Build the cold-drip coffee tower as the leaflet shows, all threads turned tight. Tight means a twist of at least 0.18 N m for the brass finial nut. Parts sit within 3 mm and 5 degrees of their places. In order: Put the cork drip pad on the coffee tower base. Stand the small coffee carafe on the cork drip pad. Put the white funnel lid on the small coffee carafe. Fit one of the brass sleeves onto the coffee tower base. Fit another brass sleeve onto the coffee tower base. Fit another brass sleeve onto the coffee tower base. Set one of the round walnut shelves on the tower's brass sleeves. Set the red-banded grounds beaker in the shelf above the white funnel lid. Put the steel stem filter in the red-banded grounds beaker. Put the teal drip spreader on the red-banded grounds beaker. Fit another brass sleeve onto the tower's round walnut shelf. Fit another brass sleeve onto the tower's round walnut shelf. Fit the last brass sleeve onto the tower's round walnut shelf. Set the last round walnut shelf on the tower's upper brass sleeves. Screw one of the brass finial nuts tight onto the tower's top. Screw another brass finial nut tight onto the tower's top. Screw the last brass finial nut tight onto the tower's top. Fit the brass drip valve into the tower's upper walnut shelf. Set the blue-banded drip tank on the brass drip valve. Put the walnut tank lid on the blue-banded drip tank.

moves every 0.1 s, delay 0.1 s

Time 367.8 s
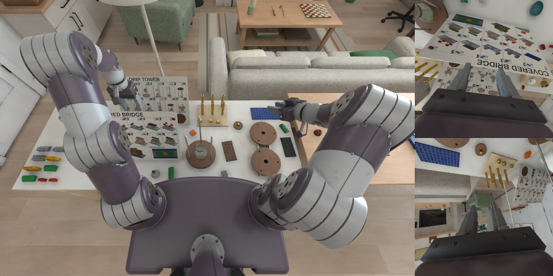C562 R571642362461564566414500449032e567555286 L417648365500600500400500499059e436550312 E500562

hold
B502506500
B505515500
B508525500
B511534500
B514542500
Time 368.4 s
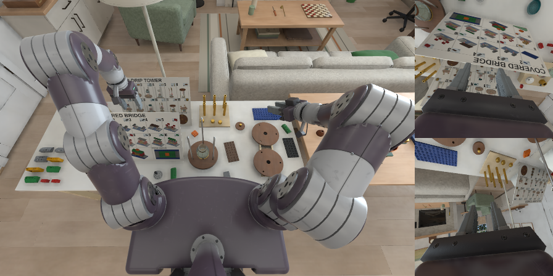C562 R571642362461564566414500449032e562555287 L416648365499600500400499499059e431550313 E500562

B517549500
B519555500
B520561499
B521563499
B521564500
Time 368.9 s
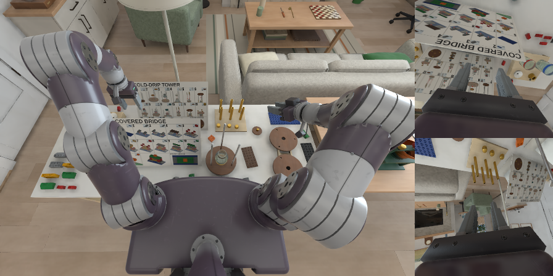C562 R571642362461564566414500449032e563555287 L416648365500600500400500499059e432550313 E500562

B522565500
B521563500
B520560500
B519556500
B517550500
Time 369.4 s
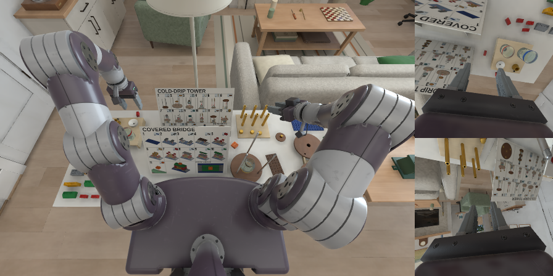C562 R572642362461564566414500449032e567555285 L417649364500600500400500499059e436550312 E500562

B515543500
B512535500
B508526500
B505516500
hold
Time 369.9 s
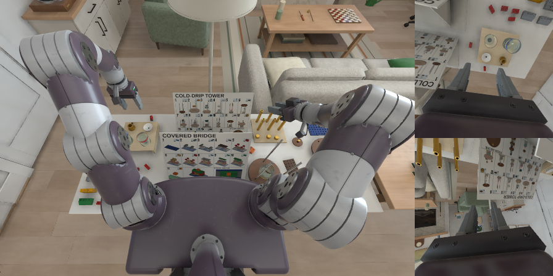C562 R572642362461564566414500449032e568555285 L417649364500600500400500499059e437550311 E500562

hold
hold
hold
hold
hold
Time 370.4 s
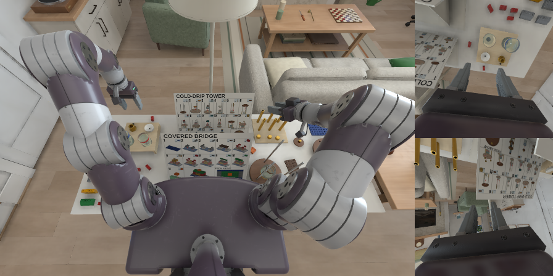C562 R571642362461564566414500449032e566555286 L416648365500600500400500499059e435550312 E500562

hold
hold
hold
L499510502500500500512
L498522506
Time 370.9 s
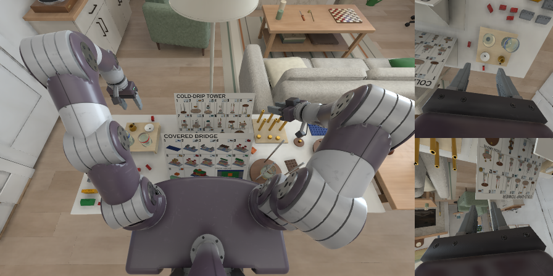C562 R571642362461564566414500449032e566555286 L417648365500600500400500499059e435550312 E500562

L497533509
L496540511
L496543512
L496544512
L497543512
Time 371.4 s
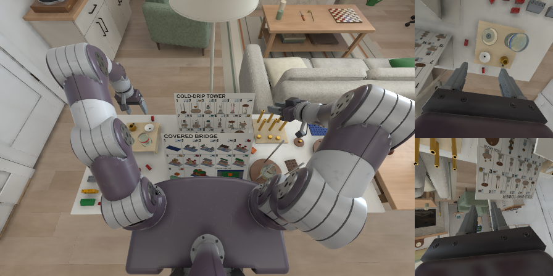C562 R571642362461564566414500449032e567555285 L415667370500600499400500499071e432563322 E500562

L497542512
L497536510
L497527507
L499514504
L500504501
